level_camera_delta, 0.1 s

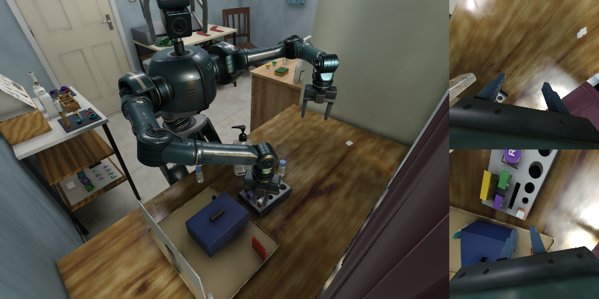R 92 648 484, -1 100 -1, 96 1 -26, 24. L 342 510 799, 0 100 0, 96 0 -29, 78. Base. Camera 744, -3 65 76, 100 5 0

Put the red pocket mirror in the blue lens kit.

R493499440500455500500 B500500500
